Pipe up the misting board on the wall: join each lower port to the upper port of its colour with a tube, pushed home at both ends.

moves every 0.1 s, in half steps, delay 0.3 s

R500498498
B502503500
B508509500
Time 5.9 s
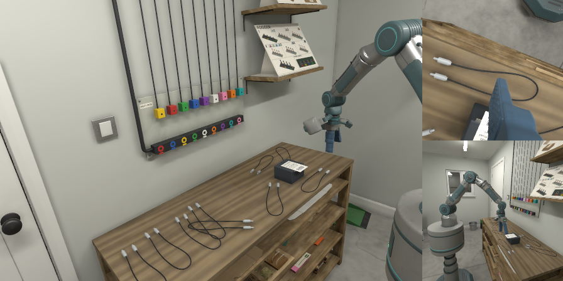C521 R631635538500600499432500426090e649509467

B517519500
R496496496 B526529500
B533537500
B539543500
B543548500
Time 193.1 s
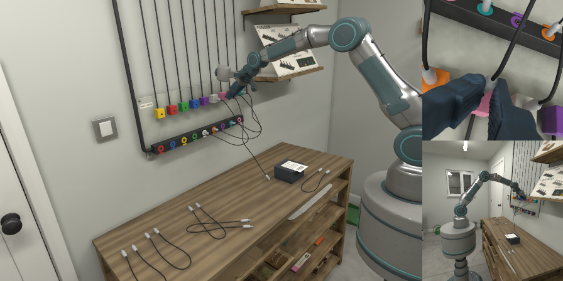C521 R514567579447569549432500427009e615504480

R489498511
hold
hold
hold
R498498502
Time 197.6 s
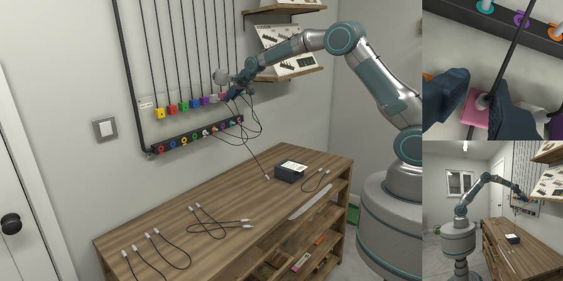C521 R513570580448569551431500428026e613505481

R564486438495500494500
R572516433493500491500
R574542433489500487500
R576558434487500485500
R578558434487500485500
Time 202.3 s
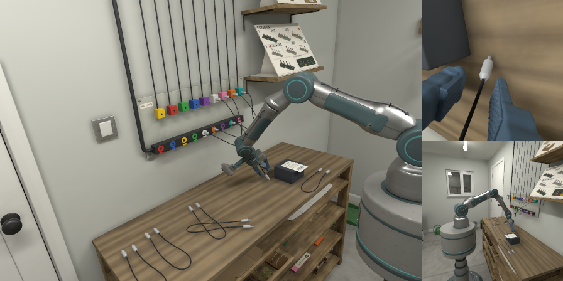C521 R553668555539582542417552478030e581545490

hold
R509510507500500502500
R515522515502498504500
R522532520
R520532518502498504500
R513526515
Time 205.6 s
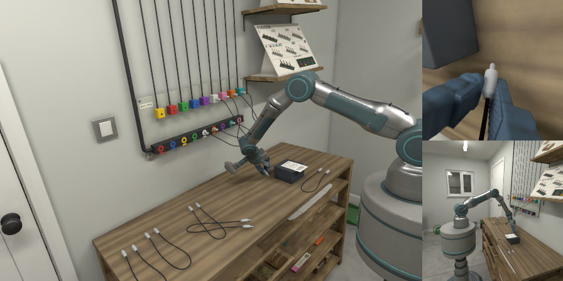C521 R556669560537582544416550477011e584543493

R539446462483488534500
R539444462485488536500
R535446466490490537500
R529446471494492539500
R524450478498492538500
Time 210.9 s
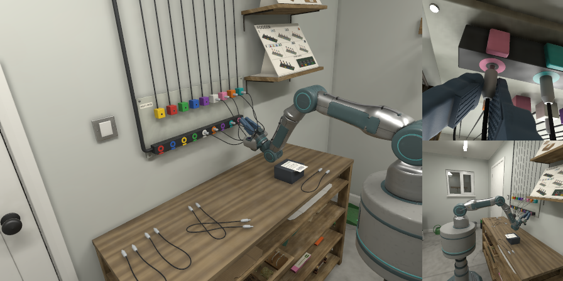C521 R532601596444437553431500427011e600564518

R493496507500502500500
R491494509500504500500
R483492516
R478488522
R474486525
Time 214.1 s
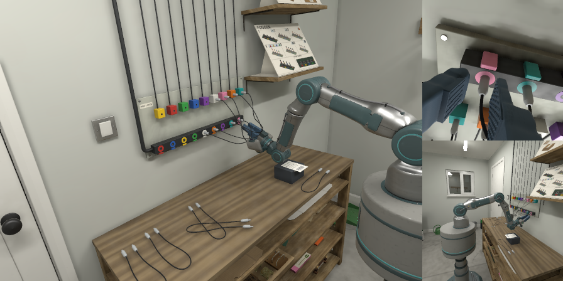C521 R536613591435462566429498429021e602550515

R582508454470528505500
R586506456470528505500
R590508459471528507500
R593510465471528507500
R592510471470528505500
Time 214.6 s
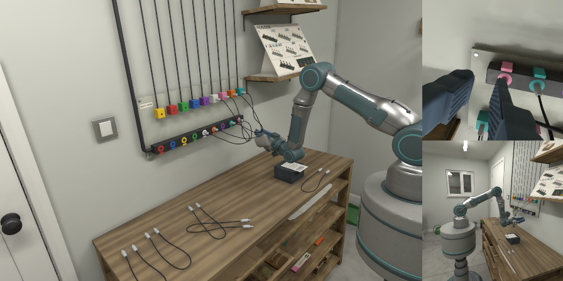C521 R554618580449484584418481446021e603535506

R592510477470528505500
R591512481471528507500
R593514485471528507500
R595516487470528505500
R597522487470528505500
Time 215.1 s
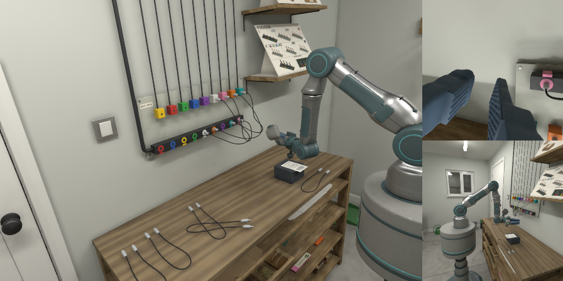C521 R578621573470506595410466474021e607522499

R595530487470528505500
R593542487468528505500
R589550485468526505500
R579550486470526505500
R569550485470528505500
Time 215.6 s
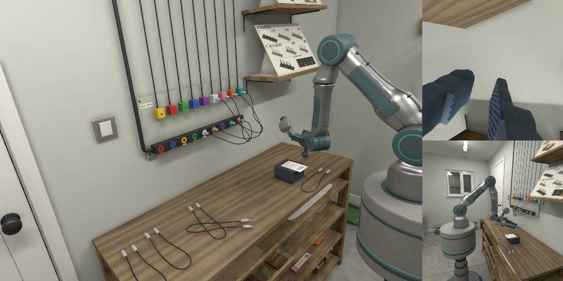C521 R602628569492531595409459506021e616514496

R561554486468528505500
R561558484468526505500
R561564484468526505500
R561568484470526505500
R559572484470526505500
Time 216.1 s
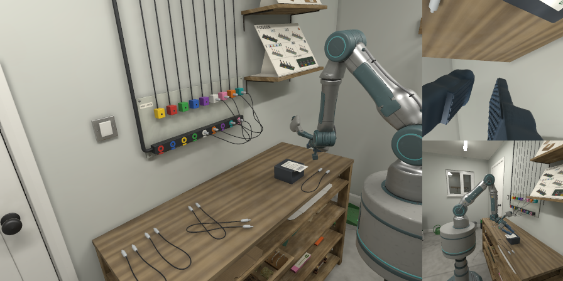C521 R620642566511555582416461538021e622513499

R557572482470526505500
R547558485476520504500
R533540489482514502500
R515518492490508501500
hold
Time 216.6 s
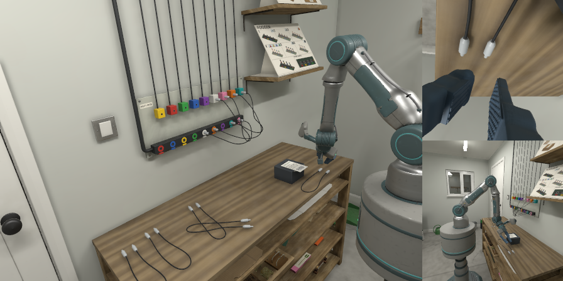C521 R635660563525575561429471565021e627519508

hold
hold
R506510503507500493500
R513524511515502487500
R518542518522504480500
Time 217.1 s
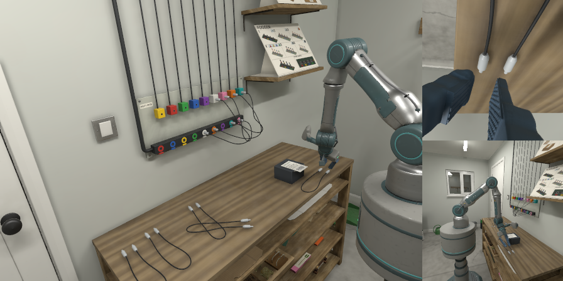C521 R638664562527579555433475570021e628520509

R518546520524506478500
R513542513516504482500
R509528505
R504516500
R502512500
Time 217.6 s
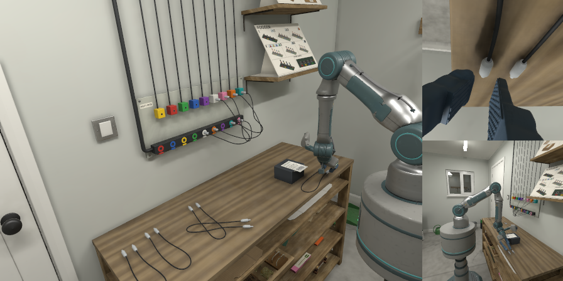C521 R642673566539566564431474568021e619537518

hold
R500508500500500502479
hold
hold
hold
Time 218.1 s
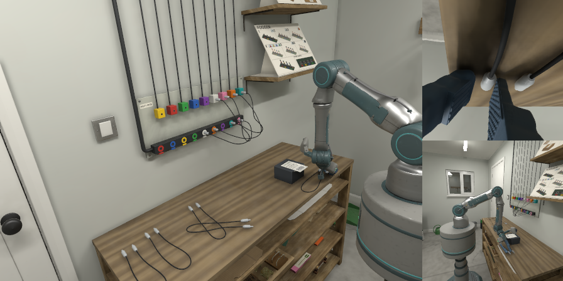C521 R642676567541564565431476568020e619540519

hold
hold
hold
R500496500
R500488500
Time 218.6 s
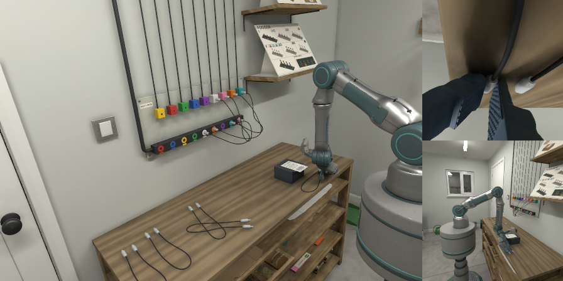C521 R642677567540564565431475568009e619540520

R500474498
R497462494
R495452490
R493446489
R493448491
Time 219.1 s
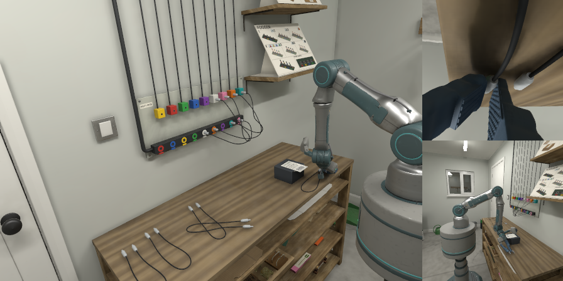C521 R642674567540565565431474568008e620536518

R493458493
R497476494
R500490496
hold
hold
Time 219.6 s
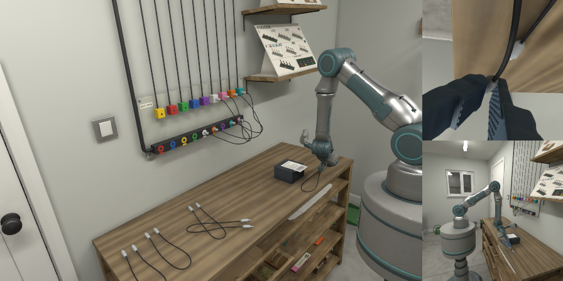C521 R641663565540565565431474568008e621527512

R492474499498494502500
R484446502497490506500
R476416504495484511500
R471400507495480513500
R467390507497476512500
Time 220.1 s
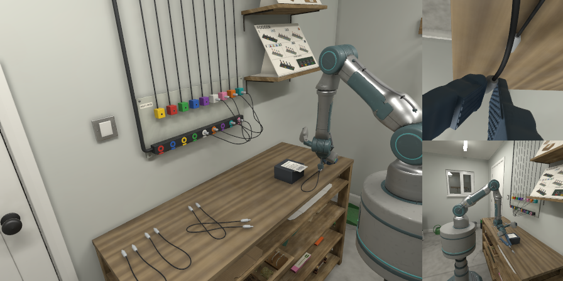C521 R639658566537566566429474566008e623521508

R467386507497474512500
R467386507499472510500
R467386509501472508500
R467388507505472506500
R467388507505470506500
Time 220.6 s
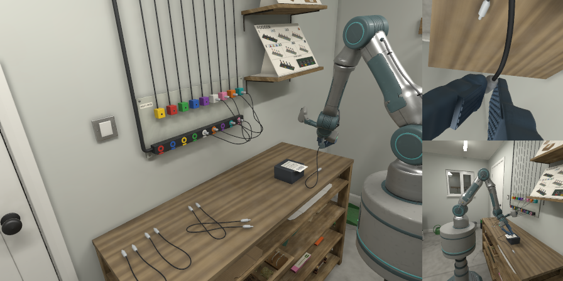C521 R631631568516571569420468551008e637499486

R467388507506470503500
R469386507508468501500
R467386509510468499500
R467386507510468499500
R467386507510468497500
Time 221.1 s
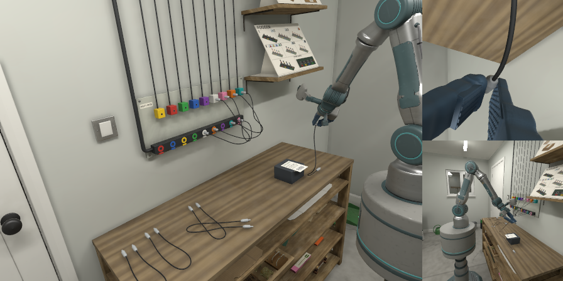C521 R623603570495568573411464527008e648488464

R466386505509466493500
R462388500511464491500
R457394492511464489500
R454404484509464489500
R452412479509464487500
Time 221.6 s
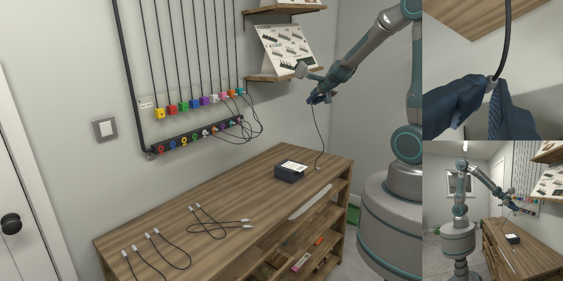C521 R614575572476562574405468496008e654484447

R449422471509462487500
R448430465507462487500
R446438459505462485500
R445446455505464485500
R445454449505464485500
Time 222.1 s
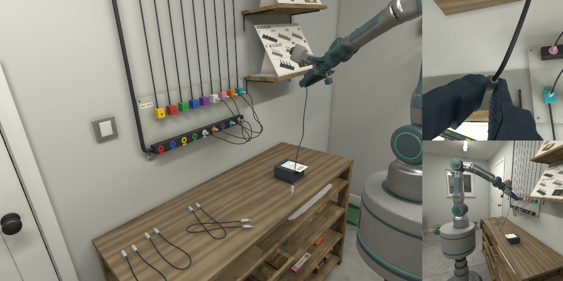C521 R602554567460561568409480464008e657484438

R444460445505462485500
R444466443505462485500
R446472443503464486500
R455480452501472488500
R468486465501480492500
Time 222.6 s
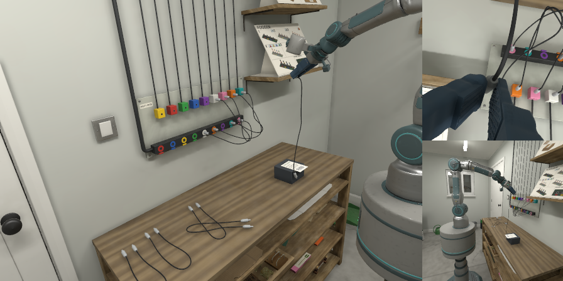C521 R588543554448564556424494436008e659484433

R484492481502488496500
hold
hold
R502498498
hold
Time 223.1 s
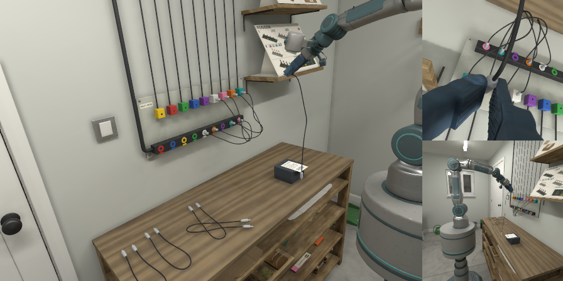C521 R580540547444567548435500424008e660484432

B500501500
B501507500
B503517500
B505530500
B507542500
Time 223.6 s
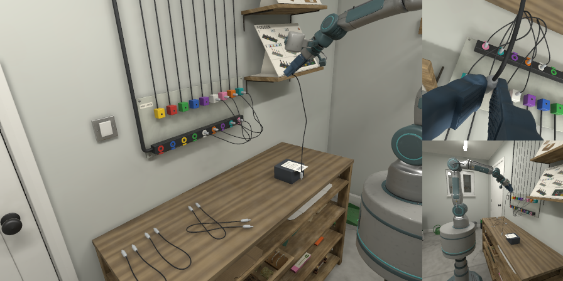C521 R580541547444567548435500424008e659484432

B509552499
B511559499
B512564500
B512567500
B512568500
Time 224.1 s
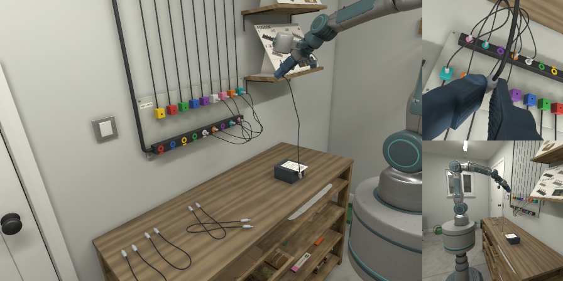C521 R562541533444567548435500424008e641484418

B511567499
B510563499
B509556500
B508547500
B507537500
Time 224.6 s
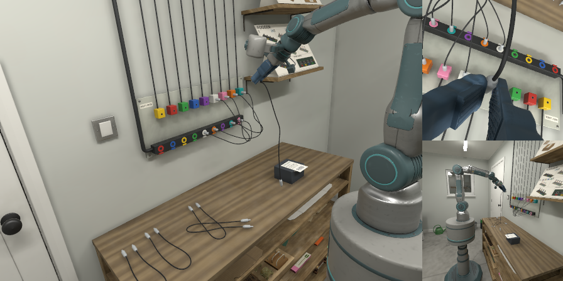C521 R535541513444567549434500425008e614484398

B505525500
B502513500
hold
hold
hold
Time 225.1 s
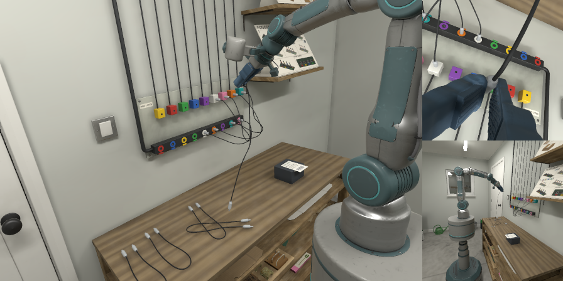C521 R521541502445567549434501425008e600484387

hold
hold
hold
hold
hold
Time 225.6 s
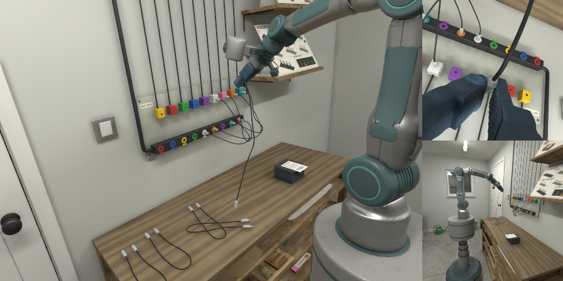C521 R521541502444567549434500425008e600484387

hold
hold
R493512511
R482528526
R474544543
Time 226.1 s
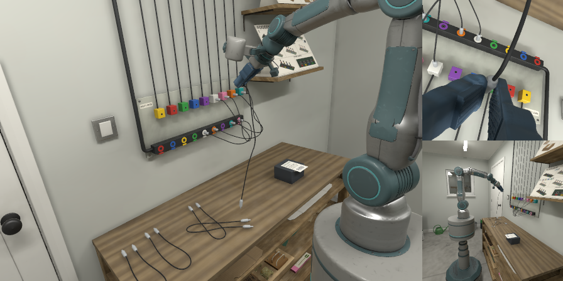C521 R521541503444567549434500425008e600484387

R471548549
R473548549
R475544549
R475540549
R475540549
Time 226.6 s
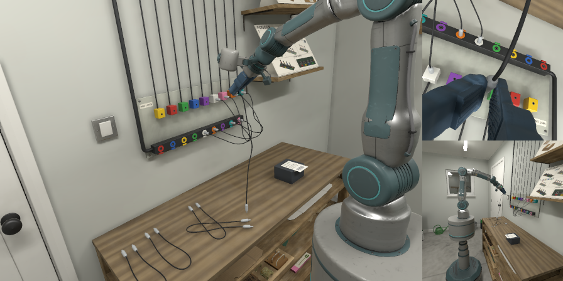C521 R515551513444568548434500424008e594484400

R476536546
R480532544
R482526544
R482526544
R484524542
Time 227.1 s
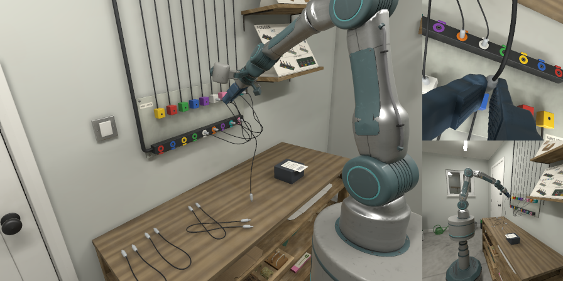C521 R509562526444568548434500425008e586487414

R486520540
R486516538
R486516538
R487514535
R489512535
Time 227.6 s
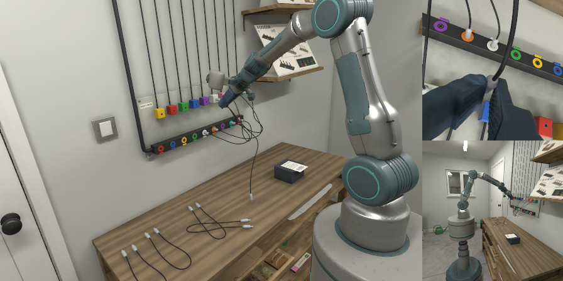C521 R504568537444568548434500425008e581491426

R491510533
R491510533
R491510531
R493508529
R493506527
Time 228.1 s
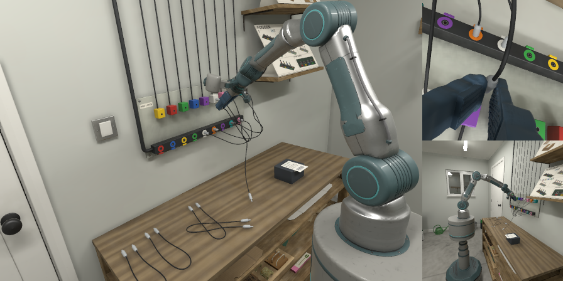C521 R501572547444568548434500424008e577496435

R492506525
R495502515
hold
hold
hold
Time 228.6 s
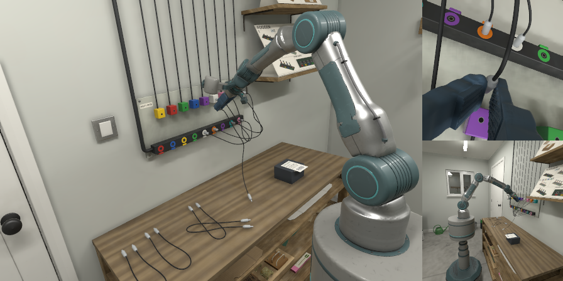C521 R499575554444568548434500424008e574500441

hold
hold
R492488499498500498500
R482476502
R468462503498498498500
R462458506
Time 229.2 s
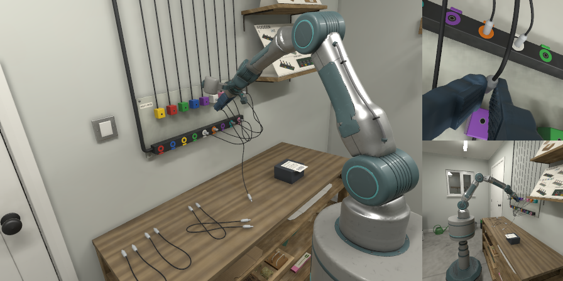C521 R499575554444568548434500425008e574500442

R465468509500498498500
R473484515500498500500
R480492518
R482496518
R485496511
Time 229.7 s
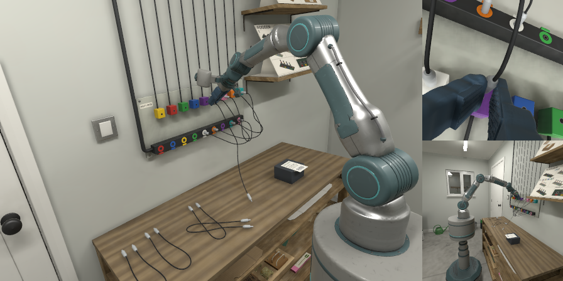C521 R491567557445570547435500424008e570503445

R487496511
R489496509
hold
hold
R491496507
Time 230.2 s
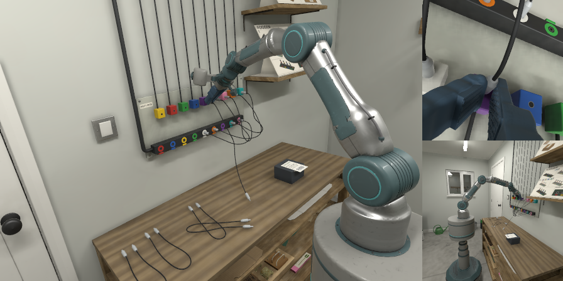C521 R488567560445570546436499424008e568506448

R496496502
R500496498502500502511
R500496496
hold
hold
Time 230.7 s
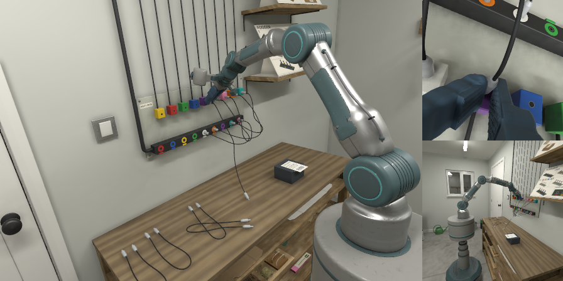C521 R488567560445570546435499424008e568506448

R504496496
R505506493502504500500
R509516489502508500500
R509520489500510500500
R507514491500508500500
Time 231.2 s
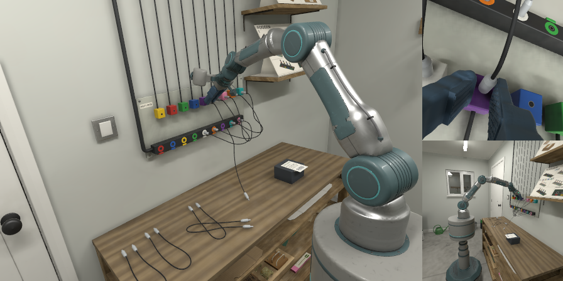C521 R488567560445569546435499424019e569505447

R503508494
R502502496500502500500
hold
hold
hold
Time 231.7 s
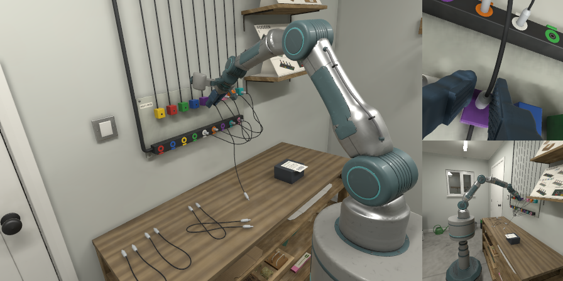C521 R490571558448569550431500428019e569504445

R502496496500500500481
hold
hold
hold
hold
hold
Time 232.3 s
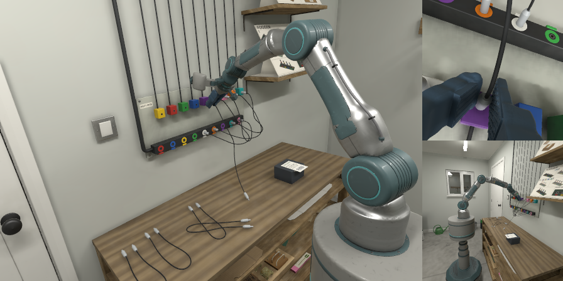C521 R490571558448570550431499428012e569504445

R498498500
R492498505
R487500511
R480502520
R474504527
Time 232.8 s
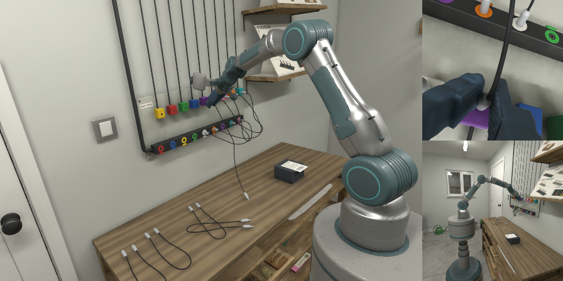C521 R490571558448570549431499428011e569504446

R471504529
R472506527
hold
R478504520
R491500507
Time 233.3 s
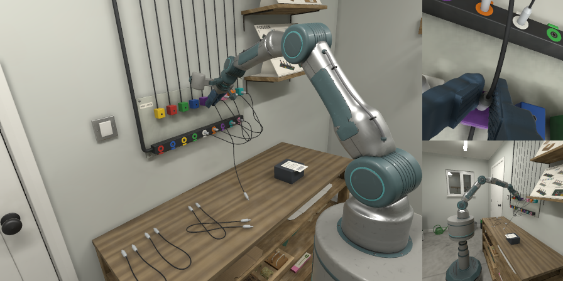C521 R489571559449570549430499429011e567507448

R498498500
hold
hold
R496498500
hold
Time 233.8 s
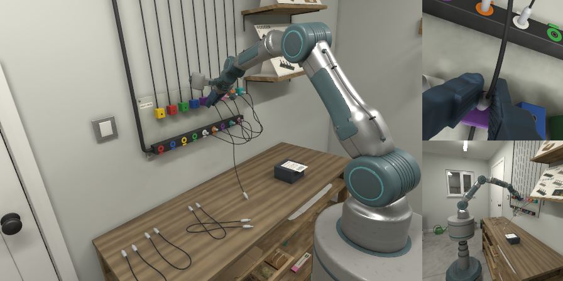C521 R489571559449570550430499428011e568505446

R496498500502500502514
hold
hold
hold
R503494494
R505490489
